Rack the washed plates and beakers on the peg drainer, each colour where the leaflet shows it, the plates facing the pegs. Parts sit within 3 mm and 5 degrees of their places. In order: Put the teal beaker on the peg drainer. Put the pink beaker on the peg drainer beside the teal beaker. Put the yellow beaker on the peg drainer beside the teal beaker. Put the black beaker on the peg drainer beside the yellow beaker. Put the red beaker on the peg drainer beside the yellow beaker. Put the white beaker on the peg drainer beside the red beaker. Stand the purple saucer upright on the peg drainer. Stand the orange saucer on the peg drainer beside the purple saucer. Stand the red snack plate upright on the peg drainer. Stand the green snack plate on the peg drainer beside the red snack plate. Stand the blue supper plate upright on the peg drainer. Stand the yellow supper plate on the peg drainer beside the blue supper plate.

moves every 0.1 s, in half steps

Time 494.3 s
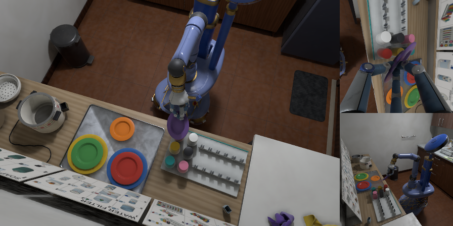C570 R517761340509581443424468444000t500489642i505503645m496502645e539728450

R591440471500524468500
R593444466500522468500
R590454461500522468500
R591466454500522468500
R586488445500524468500
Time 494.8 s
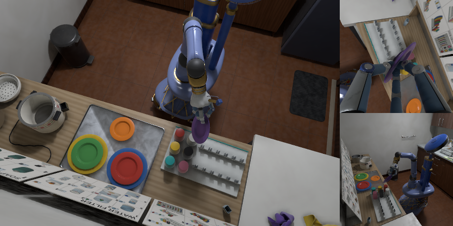C570 R544746330520578440407497464000t500489642i505503645m496502645e531729442

R575514438500524468500
R553544437498524468500
R529570438498524468500
R507588445500524468500
R492598449500522468500
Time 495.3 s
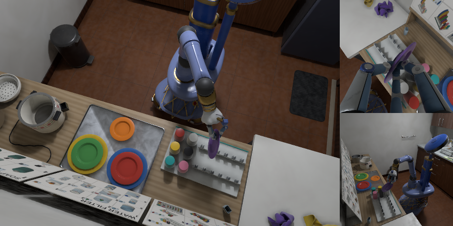C570 R557759314529571436404525485000t500489642i505503645m496502645e525731432

R482594456498522470500
R481584462499520474500
R485560474500514482500e478508485
R488536485499508490500e483506490
R493516495500504496500
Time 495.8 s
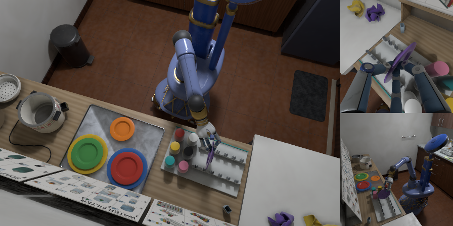C570 R554777305533565432410544499000t500489642i505503645m496502645e519733428

hold
hold
hold
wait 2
R498500500498502500500
R498502498498504498500
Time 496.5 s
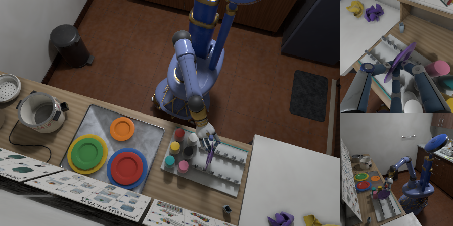C570 R553778305532565431410544500000t500489642i505503645m496502645e519733428

R500504498500504498500
R500506496500504498500
R500506496500504498500
R500506498500504498500
R502518500
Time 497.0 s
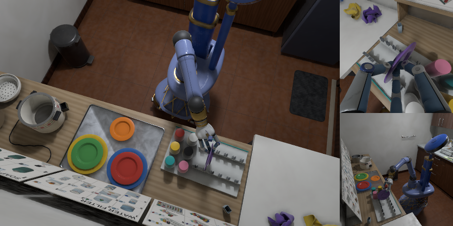C570 R553780304531564430411546503000t500489642i505503645m496502645e520733428

R500528500
R500522500
hold
R500500502
hold
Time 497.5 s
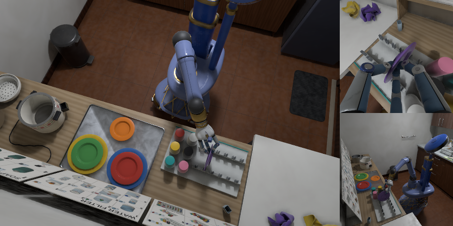C570 R553784304531564430411546503000t500489642i505503645m496502645e519733427

hold
hold
R500512502498500496500
R498522502497498492500
R494524503497498494500
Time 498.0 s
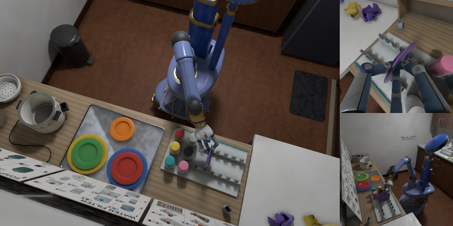C570 R553786304533562429413549502000t500489642i505503645m496502645e518733427

R494520503498500496500
R498512502
R498506500500500498500
hold
hold
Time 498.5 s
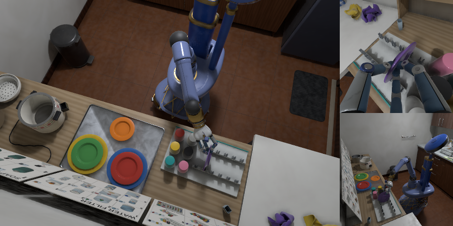C570 R553788304534560428414551501000t500489642i505502645m496502644e516734428

hold
R504504498502500504500
R506504497503500506500
R507504495503500506500
R505506495503500506500t500518489i472484474m528484475
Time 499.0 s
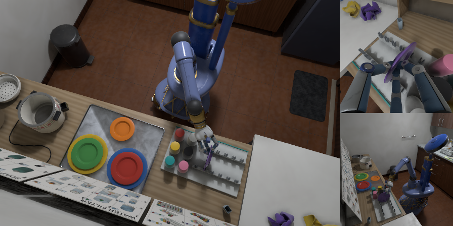C570 R554788304533563429412548502000t500489642i505502645m496502644e518734427

R506506497503500506500t500506497i489494493m511494493
Rt500499500i500501500m499500500
R500506498t500499500i501501500m499501500
Rt500499500i501501500m498501500
Rt500499499i501501499m499501499
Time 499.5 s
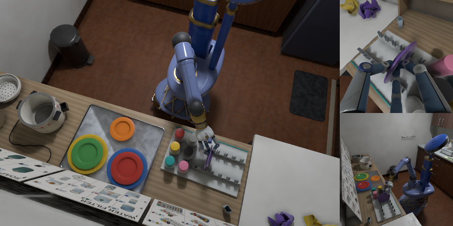C570 R554789304531564430411546502004t500486643i508504646m493503645e519734426

Rm499501499
Rt500499500
Rt500498500i502501500m498501500
R498500500t500488503i512507501m487507502
R496500502t500485503i514508501m485509502
Rt500488503i512507501
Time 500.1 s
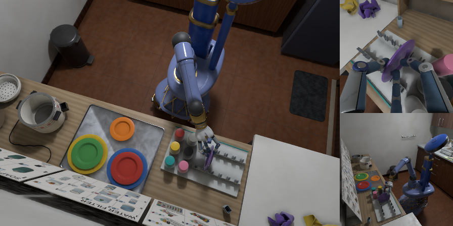C570 R554789304531564430411546503030t500473645i518510646m482510646e519734426

R496498502t500495502i507504501m493505501
R499492504t500500501
R503486510t500503501m498501500
R508472519i501501500
R509458525i498499500m502499500
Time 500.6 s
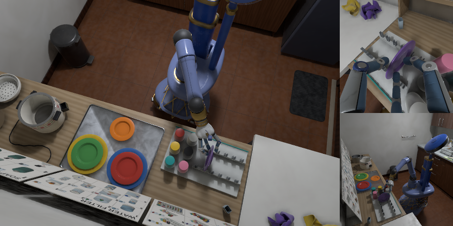C570 R554786306531564430411546503038t500473647i523513647m477513647e520732429

R509448527t500501500m501499500
R509446525t500507498i490495497m509495497
R508458517t500503500i499500500m501499500
R505476509t500506498i493496497m507496497
R500490502t500499501i503502501m497501501
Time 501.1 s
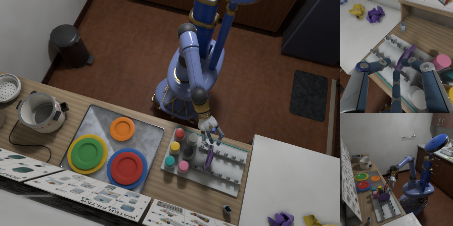C570 R556775311531564430411546503024t500478645i517510645m483510645e526730436

hold
Rm496502502
hold
Rt500499500
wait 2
R489500505500498504500
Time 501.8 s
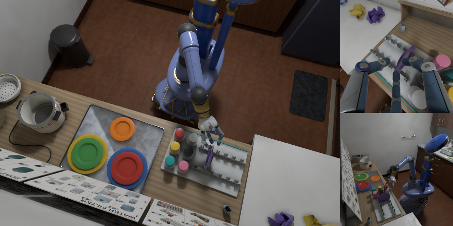C570 R556775311531564430411546502031t500476647i520512646m479512647e526730436

R471502512501494510500
R448504523500488518500
R431508531499482524500
R420510536500480530500
R416514537502480532500
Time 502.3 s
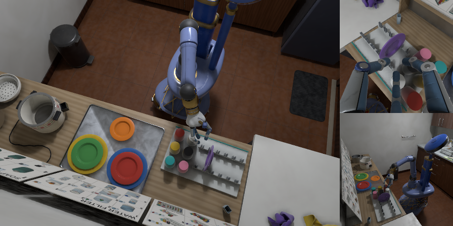C570 R539777319526570433404526490031t500476647i520512646m479512647e528729441

R414514537502480532500
R414514537502478534500
R414516539502478534500
R414516539502480534500
R414516537502480532500
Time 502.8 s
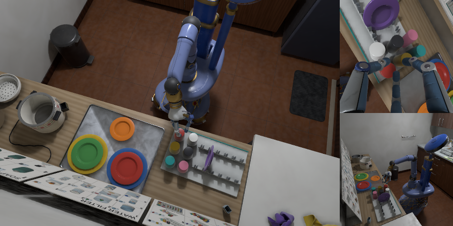C570 R516781329516577438404496471031t500476647i520512646m479512647e531728445

R414518537502480532500
R414518539500480534500
R416518539500480534500
R414516539502480534500
R414518537502480532500
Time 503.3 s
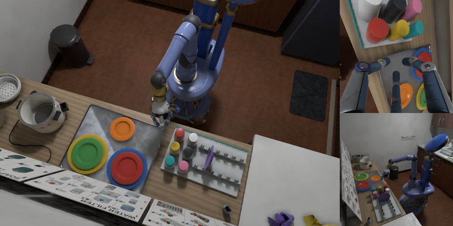C570 R492786339503580440417469454031t500476647i520512646m479512647e531728447

R416518539502480532500
R416518537502480534500
R414518537500480534500
R414520539500480532500
R416518539500480532500
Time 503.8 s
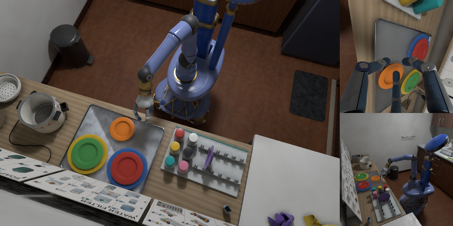C570 R469791349491579440440447440031t500476647i520512646m479512647e528728447

R416520537502480534500
R416520537502480534500
R418520536500480532500
R430518533499482528500
R443516527501486524500
